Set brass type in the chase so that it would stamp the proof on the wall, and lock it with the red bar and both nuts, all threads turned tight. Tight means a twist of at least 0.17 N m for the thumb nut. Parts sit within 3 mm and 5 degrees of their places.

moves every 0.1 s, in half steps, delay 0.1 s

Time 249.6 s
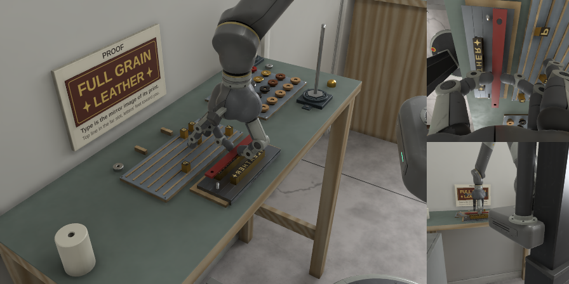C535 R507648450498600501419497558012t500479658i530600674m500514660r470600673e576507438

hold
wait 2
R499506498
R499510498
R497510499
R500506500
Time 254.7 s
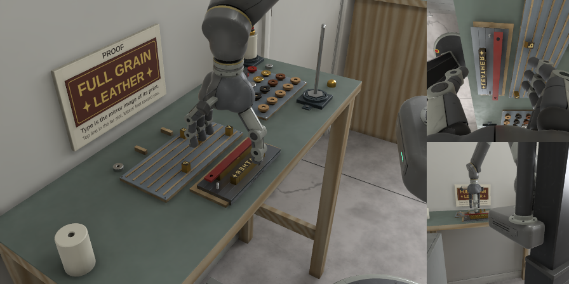C535 R501639442498600502419497558118t500425677i530567678m500566678r470567678e577506434

R476506464t500508499i500488500m500488500r500489500
R479504470t500509500i500488500m500488500r500489500
R484504478t500510500i500488500m500488500r500488500
R490502487t500510500i500488500m500488500r500488500
R495504493t500511500i500488500m500488500r500488500
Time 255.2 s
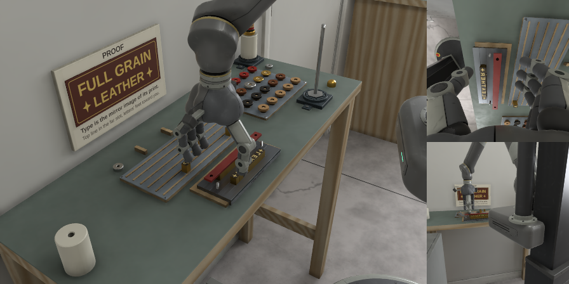C535 R496640434498600502419498558088t500437676i530549678m500548678r470550678e573508432

R499506498t500511500i500488500m500488500r500488500
R500508500t500510500i500488500m500488500r500488500
R500506500t500511500i500488500m500488500r500488500
Rt500511500i500489500m500494500r500488500
Rt500512500i500495500m500494500r500494500
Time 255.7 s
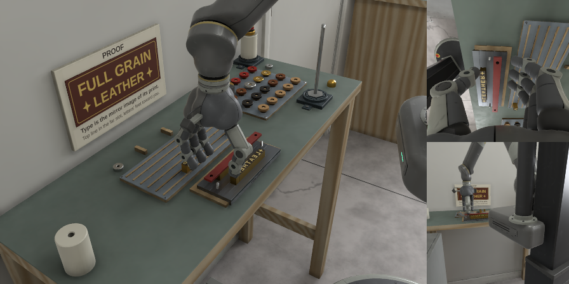C535 R495642433498600501419497558056t500452676i530531678m500530678r470532678e572509432

Rt500512500i500496500m500496500r500495500
Rt500512500r500498500
Ri500499500m500499500r500499500
R503506501t500508498i500495499m500495499r500495499
R503518501t500506500i500499500m500499500r500499500
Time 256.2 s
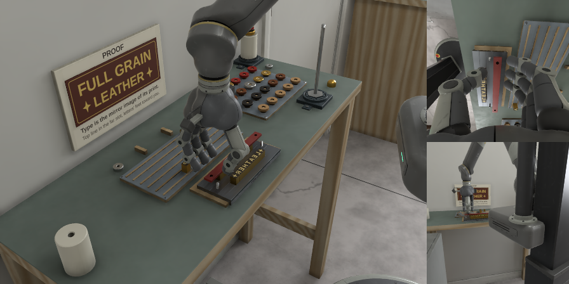C535 R495642433498600501419497558036t500467676i530526678m500526678r470526678e572509432

R503526501t500508498i500497499m500496499r500497499
R501526502t500502500i500502500m500502500r500502500
R501522502
R500514500t500499501
R500506500
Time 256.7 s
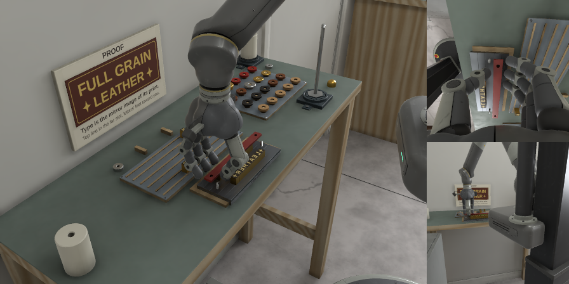C535 R496648434498600501419498558029t500473675i530525678m500525678r470525678e569511432

R500502500
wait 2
Rt500503500i500498500m500498500r500498500
Rt500505500i500496500m500495500r500495500
Rt500505500i500496500
Rt500505500i500496500m500495500r500495500
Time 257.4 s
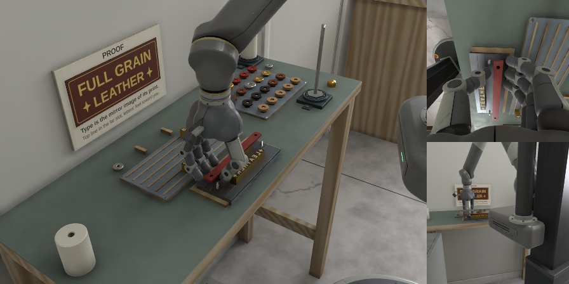C535 R496649434498600501419497558024t500475676i530523678m500523678r470523678e569511432

Rt500505500i500496500m500495500r500495500
Rt500505500i500496500m500495500r500495500
Rt500500499i500496500m500499500r500501500
Rt500502499i500499500m500499500r500499500
Rt500510496i500497498m500495498r500495498
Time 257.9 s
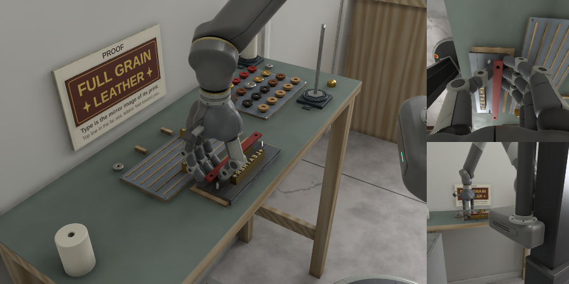C535 R496648434498600501419497558018t500478676i530519678m500519678r470519678e569511432

Rt500517493i500494497m500492497r500491497
Rt500520492i500491497m500490496r500489496
R500494500
R500488500t500518493m500490496
R502482499t500517493i500491497
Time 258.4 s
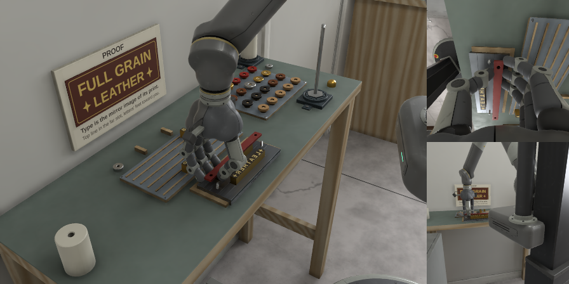C535 R496648434498600501419497558014t500481675i530519678m500518678r470518678e569510432

R505482496498500501500
R513486490495500504500
R518488486492502506500
R516490487493502505500
R509494492496500502500
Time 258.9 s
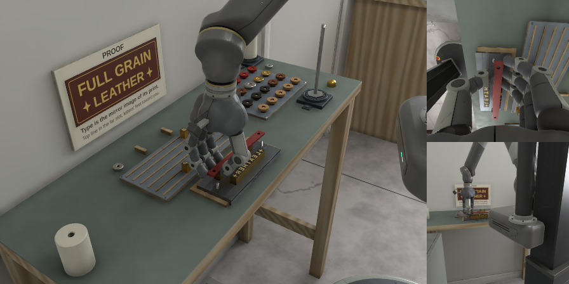C535 R498644431494600497419497559014t500481675i530518678m500518678r470518678e575507433

hold
R500498500
hold
hold
R502504499502500504500
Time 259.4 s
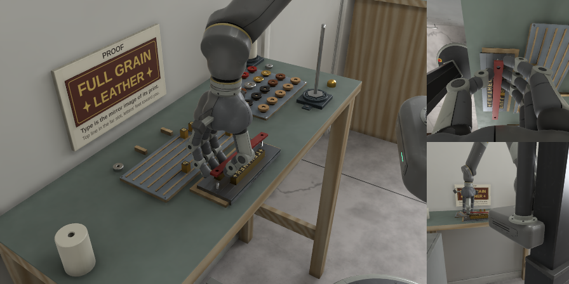C535 R499643431494600496419498559014t500481675i530518678m500518678r470518678e576507433

R503508501502498506500
R503508501500498504500
R501506502499500503500
R499506503
R498504501
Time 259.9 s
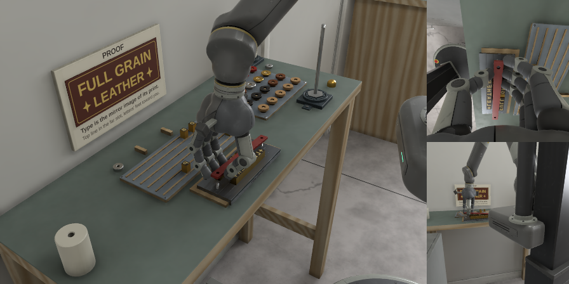C535 R499645431491600496419495558014t500481675i530518678m500518678r470518678e576507433

R499504498
R498502496
R500502496
R503502497
R504502498498500501500
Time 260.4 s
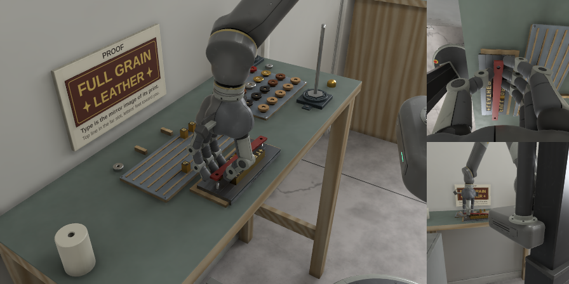C535 R499646430491600497419494558014t500481675i530519678m500518678r470518678e576507433

R501500502495500504500
R502496504493500505500
R502494504493500505500
R502494504
hold
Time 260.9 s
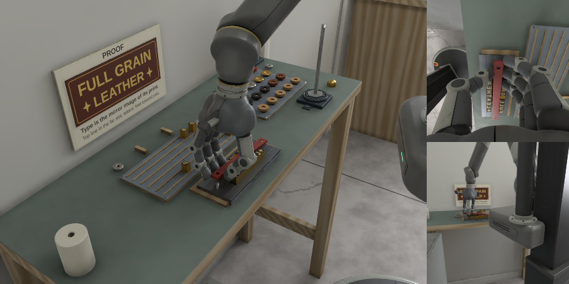C535 R500645431487599493419494558014t500481675i530519678m500518678r470518678e578506435

hold
hold
R500500500i500490496r500506499
Rr500509501
Rm500489496r500510502
Rr500511502
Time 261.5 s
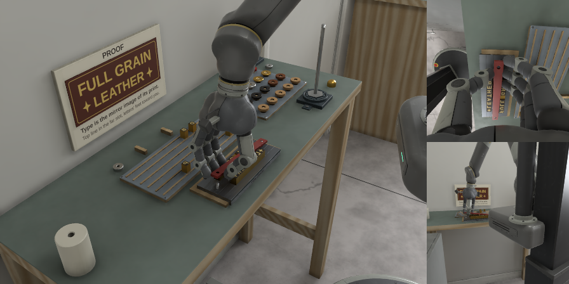C535 R500645431487599492419494559014t500482675i530519678m500519678r470524678e578506435

Rr500510501
Rt500516494r500509501
Rr500509500
hold
hold
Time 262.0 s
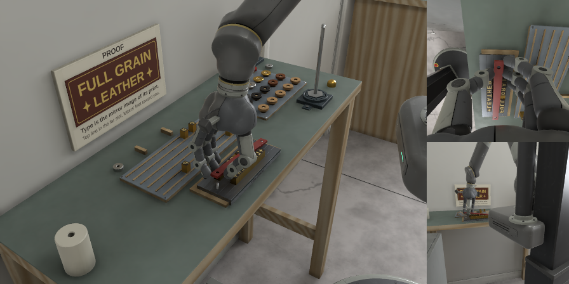C535 R500645431487599492419494559014t500482675i530519678m500519678r470538680e578506435

hold
hold
R499518498508498494500
R497532497517500489500
R497528499515500489500
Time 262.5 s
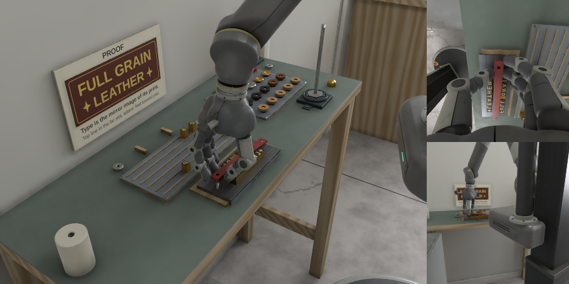C535 R499648430492600498419494559014t500482675i530519678m500519678r470541680e574508432

R498514501
R502510504502500499500
R502512504r500508499
R501512502502498499500m500491498
R503510503i500492497m500490497r500509499
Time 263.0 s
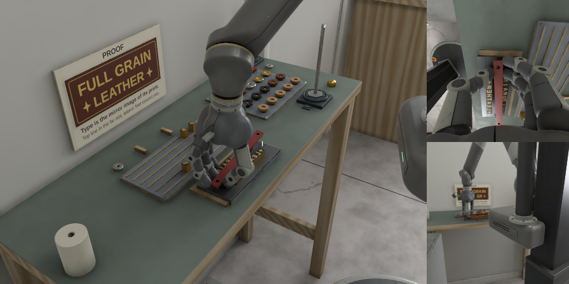C535 R499650430493600502419493558014t500482675i530517677m500520678r470546679e571509430

R502508504r500509499
R502510504m500488496r500508499
R500512504
R500514504501500497500
hold
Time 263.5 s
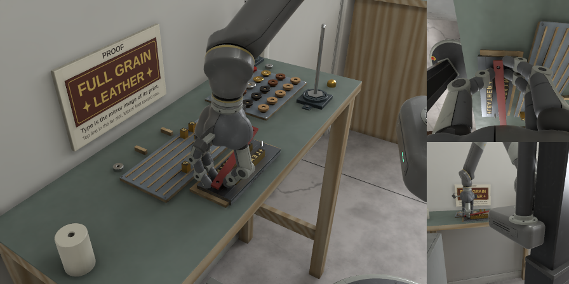C535 R499650430494600502419494558014t500483674i530517677m500520678r470555678e571509430

hold
hold
R500502506499500503500
R500492506497502503500
R500494504
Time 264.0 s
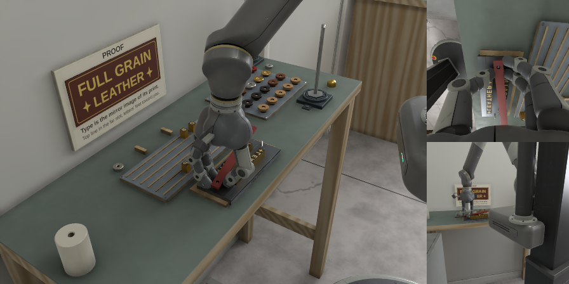C535 R499650430494600501419494558014t500484674i530517676m500521678r470556678e572509430

R500500504
R500506504502502499500
R502508504
R503508501500498500500
R504508500
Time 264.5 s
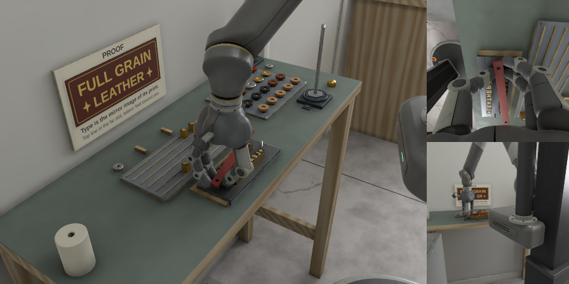C535 R499650430493600502419494558014t500484674i530516676m500521679r470556678e571509430

R503510503
hold
R502510504502502499500
R501512502
R502512504502500499500
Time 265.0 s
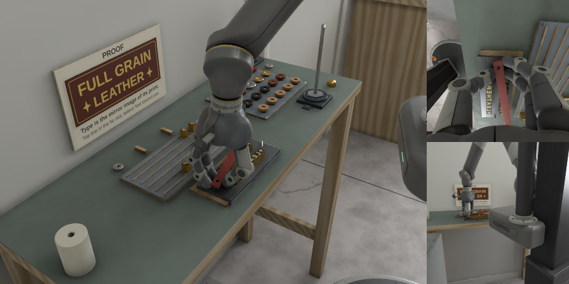C535 R499650430494600502419494558013t500485674i530517676m500521679r470556678e571509430

R500512504
hold
hold
R500500504498502501500
R500492506497502503500
hold
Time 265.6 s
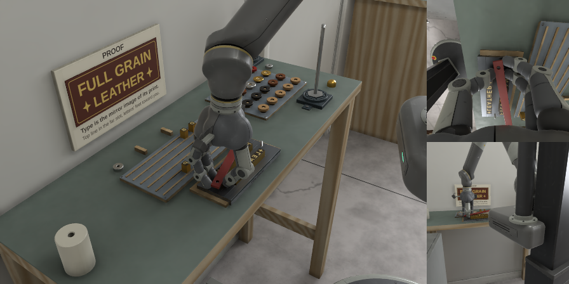C535 R499650430494600502419495558013t500484674i530516676m500521679r470556678e572509431

R500498504500502500500
R499506503502502499500
R499506503
R504504500500498500500
R508504499
